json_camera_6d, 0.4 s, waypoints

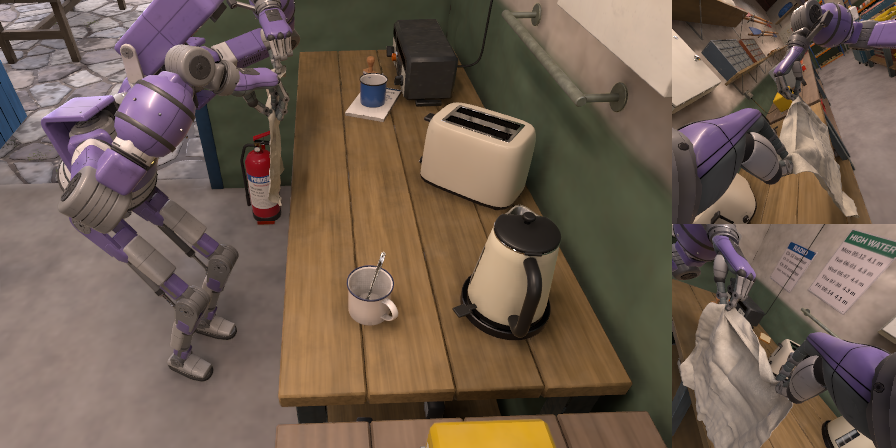R -137 -240 1056, 27 59 76, 76 -62 21, 0, tips 15 44 123, 21 55 125, 4 53 124, -12 50 122. L -144 -386 1223, 11 88 46, -36 -39 85, 0, tips 16 -40 122, 17 -54 124, 7 -45 63, -10 -43 56. Camera 1691, -2 -75 -66
{"right": {"position": [-0.137, -0.240, 1.056], "rotation": [-0.596, -0.523, 0.610, 0.758, -0.617, 0.212], "gripper": 0.000, "thumb": [0.015, 0.044, 0.123], "index": [0.021, 0.055, 0.125], "middle": [0.004, 0.053, 0.124], "ring": [-0.012, 0.050, 0.122]}, "left": {"position": [-0.144, -0.386, 1.223], "rotation": [-0.928, 0.254, -0.272, -0.356, -0.394, 0.847], "gripper": 0.000, "thumb": [0.016, -0.040, 0.122], "index": [0.017, -0.054, 0.124], "middle": [0.007, -0.045, 0.063], "ring": [-0.010, -0.043, 0.056]}}

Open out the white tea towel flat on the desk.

{"right": {"position": [-0.137, -0.239, 1.056], "rotation": [-0.596, -0.522, 0.610, 0.758, -0.617, 0.212], "gripper": 0.000, "thumb": [0.018, 0.060, 0.116], "index": [0.020, 0.043, 0.120], "middle": [0.004, 0.050, 0.122], "ring": [-0.012, 0.050, 0.122]}, "left": {"position": [-0.144, -0.386, 1.224], "rotation": [-0.928, 0.255, -0.272, -0.356, -0.395, 0.847], "gripper": 0.000, "thumb": [0.018, -0.055, 0.116], "index": [0.019, -0.039, 0.117], "middle": [0.007, -0.045, 0.063], "ring": [-0.010, -0.043, 0.056]}}
